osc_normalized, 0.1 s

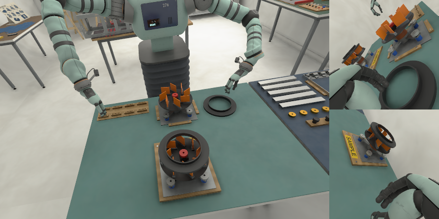R 531 -332 172, 0 0 -100, 86 50 0, 14, tips 12 26 104, 20 53 105, 6 53 105. L 407 302 74, 9 -17 -98, -53 83 -20, 46, tips 13 -10 104, 20 -68 105, 6 -69 105. Base. Camera 1099 -88 644, -74 3 -67, 13 99 -10

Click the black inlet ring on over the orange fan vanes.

[0.000, 0.000, 0.000, 0.000, 0.000, 0.000, 0.63, 0.000, 0.000, 0.000, 0.000, 0.000, 0.000, 0.000, 0.000, 0.000, -0.011, 0.001, -0.053, 0.005, -0.004, -0.011, -0.15, 0.000, 0.000, 0.000, 0.000, 0.000, 0.000, 0.000, 0.000, 0.000, 0.000, 0.000, 0.000]
